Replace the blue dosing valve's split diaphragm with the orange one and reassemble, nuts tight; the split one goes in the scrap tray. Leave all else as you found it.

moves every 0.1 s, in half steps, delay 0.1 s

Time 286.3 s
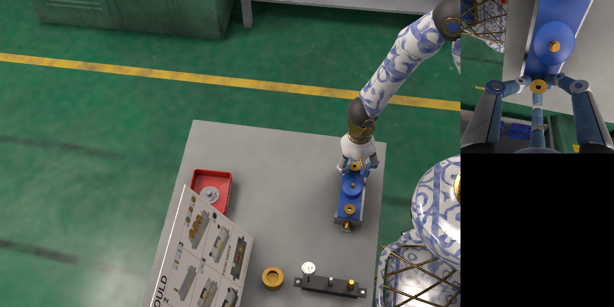C559 R551873461500600500412500548024t500480646i520511646m486509646e593740466

R501500498503594500500t500513494i484492492m514490491
R501498498502582501500t500514493i482491491m516489490e490492478
R500498500500560500500t500515493i482491491m517489489
R500498500500540500500
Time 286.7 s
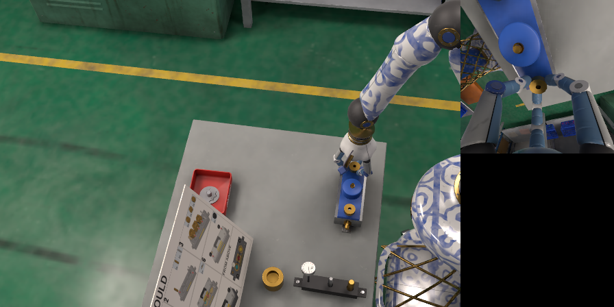C559 R552873461500600500459500591024t500480646i520511646m485508646e590738460

R500498500500520500500t500513494i483492493m515490491
Rt500515493i481492491m516488489
R500498500500502500500i480493491m516487489
hold
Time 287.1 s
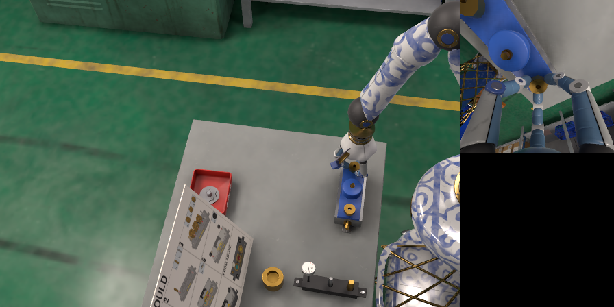C559 R552873461500600499477500597024t500480646i521510646m486509646e589738459

Rm515486490
R500498500501504498500
R500498500501522498500
R500498500500544500500
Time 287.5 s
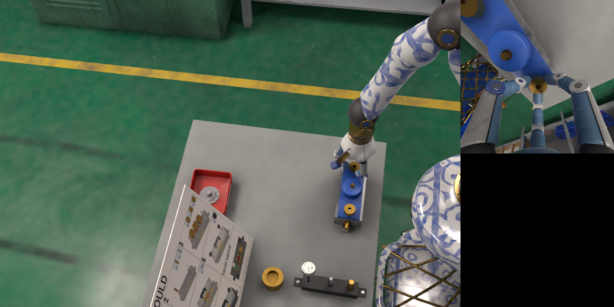C559 R552873461500600500478500598024t500480646i521510646m486509646e589737459

R501498498500560500500i480494491m515485489
R500498497502570501500i480495491m513483489
R498498496503574500500
R498498499501574498500i480497491m509479490
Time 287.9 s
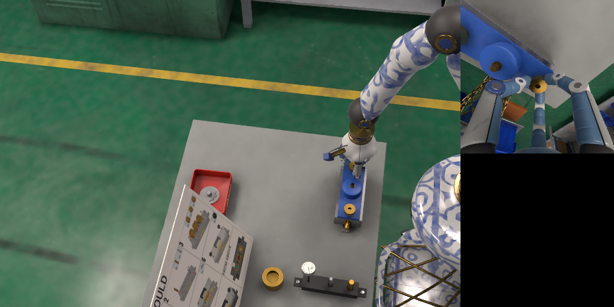C559 R552873461500600500517500598023t500481646i520509646m489513646e587737455

R498498499500560500500i479498491m508476489
R497498500502542501500i476501491m509479490
R499500502500524500500
Ri476504491
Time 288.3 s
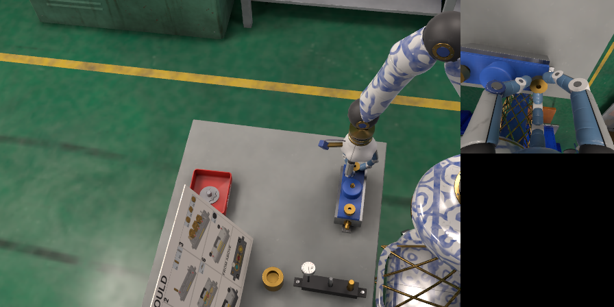C559 R551873460500600500556500583023t500481646i521505646m486509646e585736451

hold
Ri476506491
Rt500511495i482501494m512488492
Rt500504499i494501499m503494498
R503498500500500500500t500499500i501500500m499500500
Rt500499500i501501500
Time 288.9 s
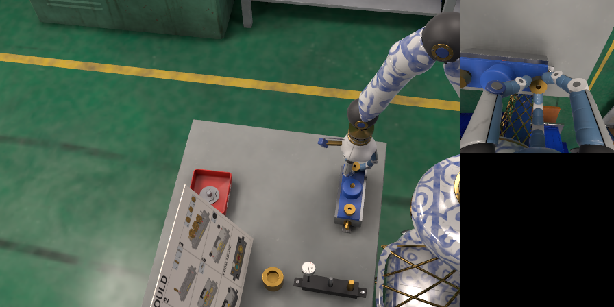C559 R551873460500600500559500581024t500481646i522505646m486511646e585736451

Rt500498500m498500500
R500496500i501502500m498501500e506500502
R500490500502498501500t500495500i503505500m493503500e511494499
R501476498506484508500t500493500i505508500m491504500e527480487
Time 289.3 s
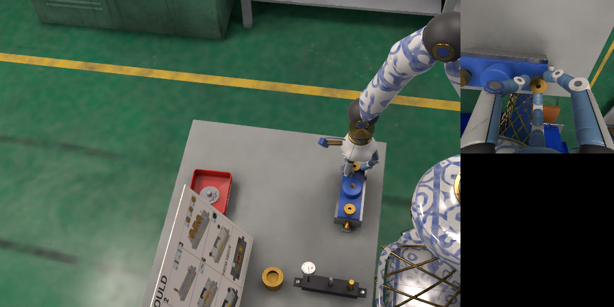C559 R552872460500600500559500581029t500478647i524506646m484511646e586736452

R501462490508466515500i503508500
R496454468505458512500i500505500
R489456446503456505500
R481472426503456500500t500499500
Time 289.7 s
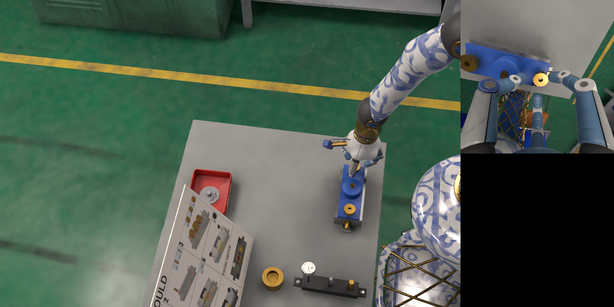C559 R551865457492600503541500591043t500471647i527514646m476515646e593731447

R482490416501456498500
R482500416498456499500
R484504418498456499500
R485512432498456490500
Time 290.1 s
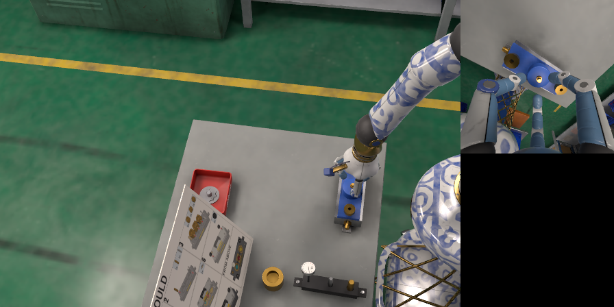C559 R548862440491600502510499599044t500471647i526515646m475515646e594729440

R488518450499458483500
R491520474499474486500
R496516489
R501508496
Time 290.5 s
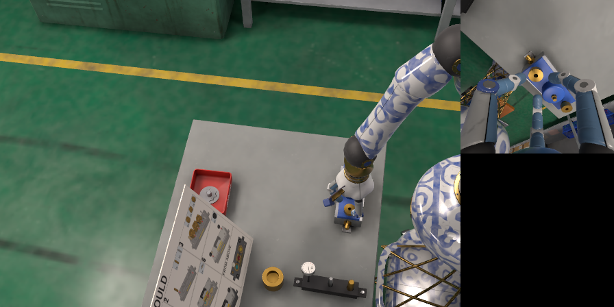C559 R545865429500600501482499598044t500470647i526515646m475515646e586732439

R500502500
hold
hold
R500500500
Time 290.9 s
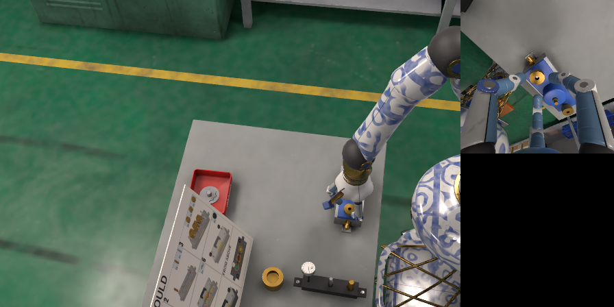C559 R545866429500600500482500598044t500470647i526515646m475515646e585733439

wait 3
R501510498
R500518497
R500522497
R500520500
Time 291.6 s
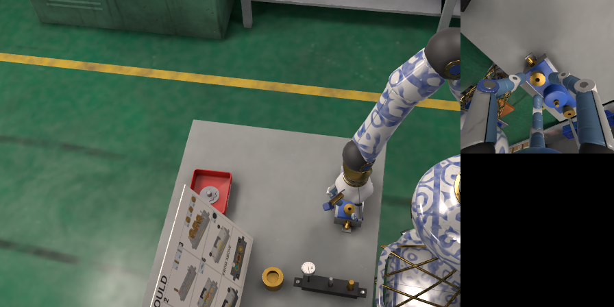C559 R545868428500600500483500598044t500470647i526515646m475515646e583734439

R500518500
R500514500
R500510500
hold
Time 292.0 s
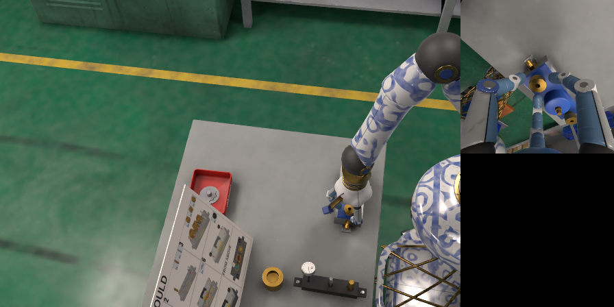C559 R545872428500600500482500598044t500470647i526515646m475515646e580736439

R500502500
hold
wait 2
Rt500505500i496498500m503497500
hold
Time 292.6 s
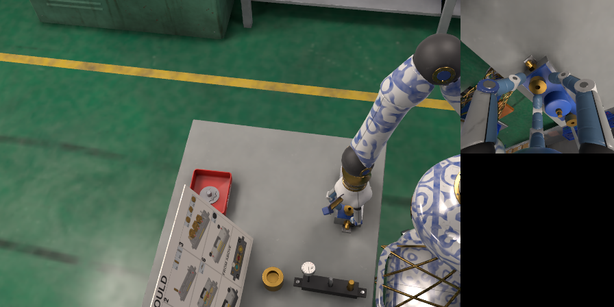C559 R545873428500600500482500598043t500471647i526515646m475515646e579737438

Rt500505500m503498500
Rt500505500i496498500m504498500
Rt500505500m504498500
Rt500505500i496498500m504498500
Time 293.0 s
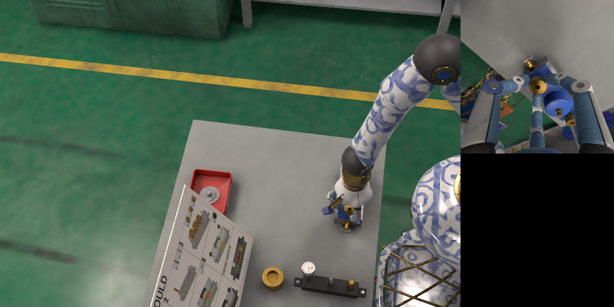C559 R545873428500600500482500598032t500478647i521512646m479512646e579737438

Rt500503500i496498500m504498500
Rt500500499i496498500m504498500
Ri501500500m504498500
Rt500504499i497498499m502499499
Rt500511496i489494495m509495495
Rt500513495i485491493m512493493
R500498500500510500500
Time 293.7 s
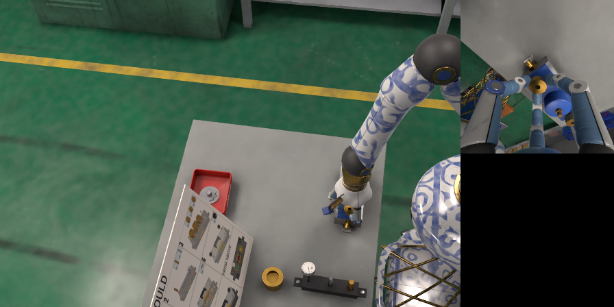C559 R545873428500600500482500598025t500480647i519511647m484510646e579737438

R500498500500532500500e502498501
R501498498500554500500
R501498498500568500500
R501498498500564500500t500512495i485492493m512492494
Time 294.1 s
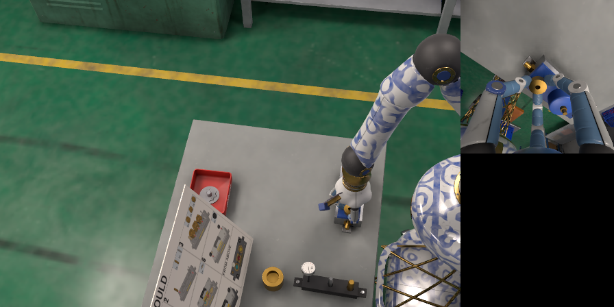C559 R545873428500600500504500600024t500481646i519510646m484510646e579737438

R500498500500550500500t500514494i483491491m513490492
R500498500500530500500t500515493i481489490m515489491
Rt500511495i486492493m510492494
R500498500502502501500
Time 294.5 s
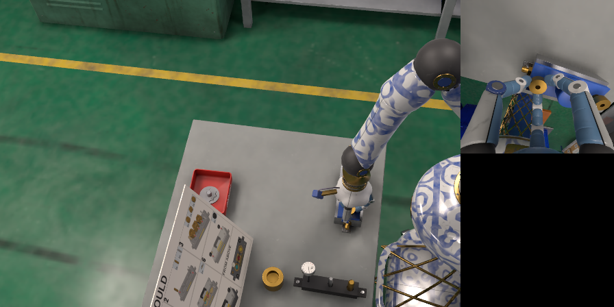C559 R545873428500600500540500592023t500481646i518511646m485509646e579736435

hold
hold
hold
Rt500506498i493496497m506496497
R500496500t500501500i500500501m501500500
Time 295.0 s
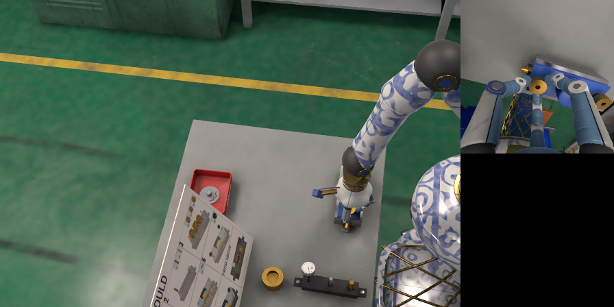C559 R545873428500600500540500591024t500481646i518511646m484509646e579736434

Rt500499500i501500500m499500500
R500498500500496500500t500498500i501501500m499501500
R500496500498482499500t500498499i501501499m498501499
R500492500498466499500t500498499i502501499m498501499
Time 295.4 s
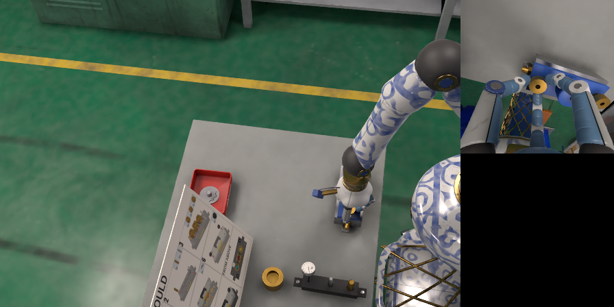C559 R545872428500600500538500592028t500479647i520512647m483511646e579736434

R500494503500444500500t500492500i507503499m493504500
R502498501500430500500i506503500
R502504501500438500500i503502500m494503501
R500506503500454500500
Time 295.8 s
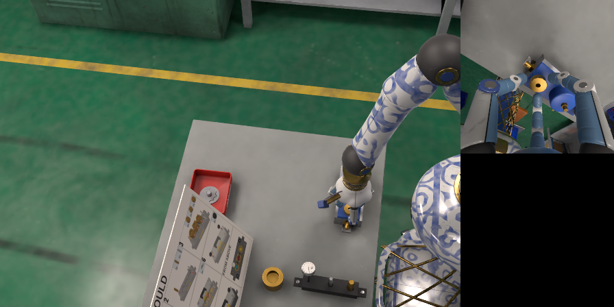C559 R545872428500600500497500600041t500471647i526515646m477514646e580736437

R500506500500476500500
R500502500498492499500
hold
hold
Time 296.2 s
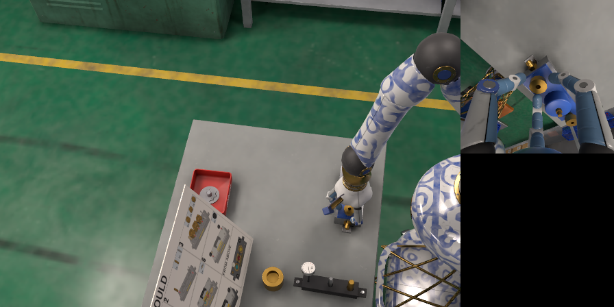C559 R545872428500600500482500598043t500470647i526515646m475515647e579737439

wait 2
Rt500506500i496498500m504497500
hold
Rt500506500i496498500m504497500
Rt500506500i496497500m504498500
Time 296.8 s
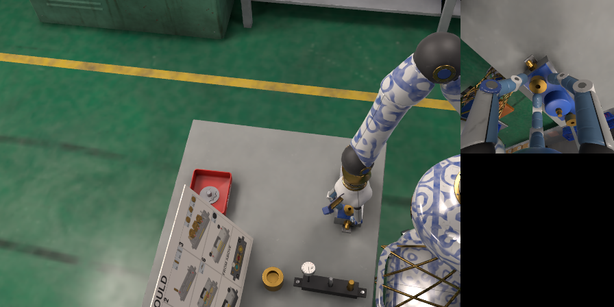C559 R545872428500600500482500598037t500475647i523514646m477513647e579737439

Rt500505500i496497500m504498500
Rt500506500i496497500m504498500
Rt500500499i500499500m504498500
Rt500500499m504498500
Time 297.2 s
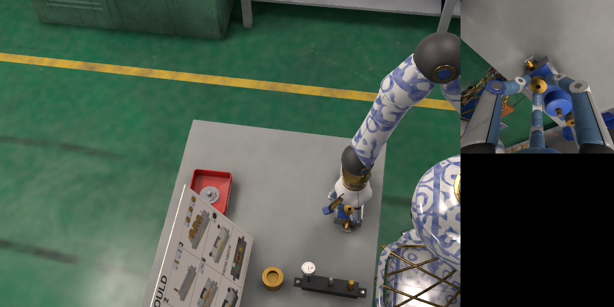C559 R545872428500600500482500598027t500480647i520512647m481511647e579737439

Rm505498500
Rm502499500
Rt500506498i492496497m507496497
Rt500512495i484492493m513492492
Rt500516492i480489489m519489488
Rt500513494i484491492m515492491
R500498500502512501500t500510496i487492494m512494493
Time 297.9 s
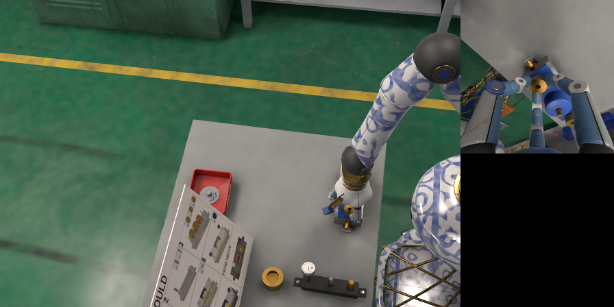C559 R545873428500600500482500598022t500481646i519511646m485508646e579737439

R500498500502534501500
R498498499500554500500e501498490
R498500499500568500500t500512495i483493492m513491493
R498500499500566500500t500513494i479494490m513488492
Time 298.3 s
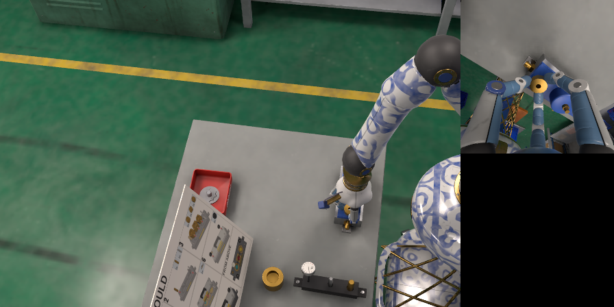C559 R546873428500600500509500600023t500481646i522508647m488510646e579736437

R498498499500552500500t500515493i476495489m513486491
R500498500500532500500i476497490m513483490
Ri476500490m512481489
Ri475502490m511480489
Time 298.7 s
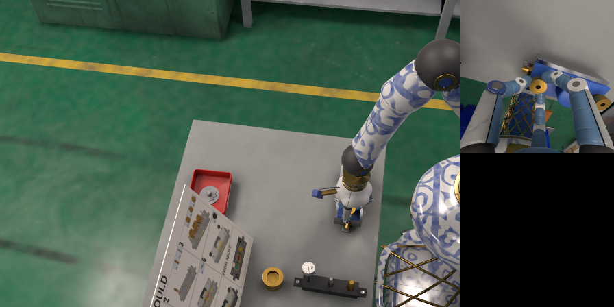C559 R545873428500600500540500592023t500481646i521504646m489513646e579736434

Rm511479489
Ri474503490m511478489
R500498500500512500500
R501498498503532500500t501514493i474505490m510476489
R501498498503542500500
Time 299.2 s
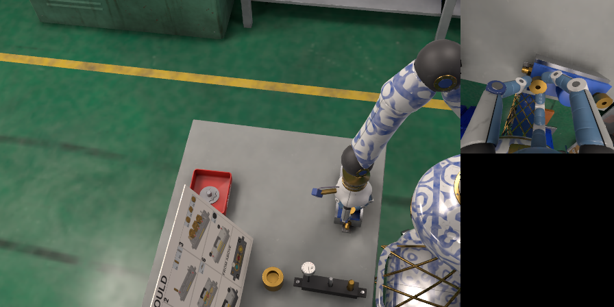C559 R545873428500600500545500589023t500481646i521504646m488513646e579736434

R501498498500542500500
R501498498500530500500
R498500499500516500500
Rt501515493i478498490m507475490
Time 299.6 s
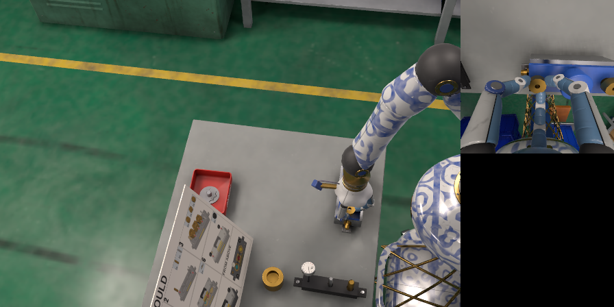C559 R545873428500600500564500577023t500480646i518512646m490514645e579736431

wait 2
Rt501508497i489497496m504487496
R498498499t500499500i499500500m501500500
R498498499500502500500i501501500m499500500
Rt500498500m498500500
R498496499t500498500i501501500m497499500
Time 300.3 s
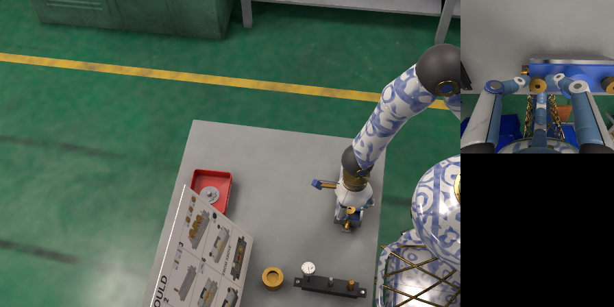C559 R545872428500600500565500576027t500478647i520512647m490516646e579736431

R500490500500498503500t500497500i501502500m497499500
R501476498501480511500t500492500i507505500m488503500
R503460500503456518500t500487500i512506500m481506499
R503444500506430521500t500484500i515508500m477506500
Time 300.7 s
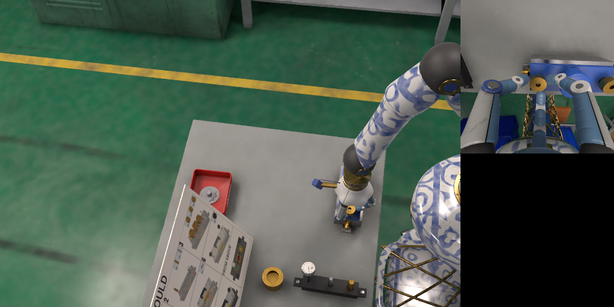C559 R545870428497600500561502579034t500474647i522514647m485516646e582734431

R503436500510412519500t500483500i516508500m480506500e581462516
R503432500512406513500t500482500i516509500m483506501
R502432501513408506500t500488500i511506500
R500434500513422503500m494503500
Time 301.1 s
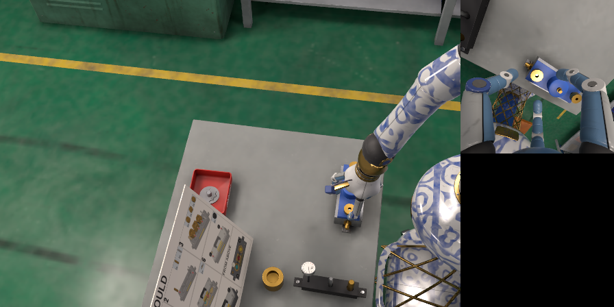C559 R545857428483598501506500600077t500453647i540523647m460524646e598726433

R500436500512440505500
R500442500505466507500
R500450500502488507500
R498464499500500506500
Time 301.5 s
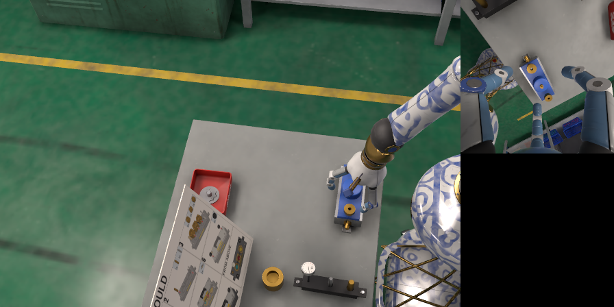C559 R545843428478597501463491592090t500447647i546527647m454526647e614722428

R498478499
R500490500499500502500
hold
R500498500
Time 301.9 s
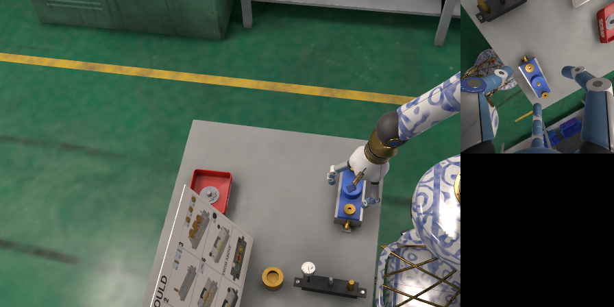C559 R545838427475597501463489592090t500447647i546527647m454527646e620721423

hold
hold
hold
hold
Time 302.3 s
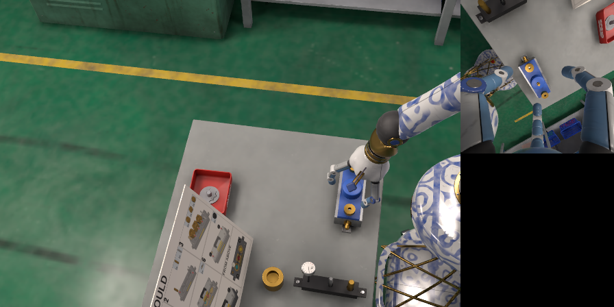C559 R545837427475597501463489592090t500447647i546527647m454527646e620721423

hold
hold
hold
hold
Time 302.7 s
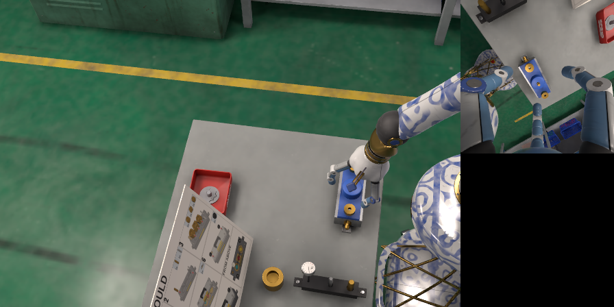C559 R545837427475597501463489592090t500447647i546527647m454527646e620721423

done
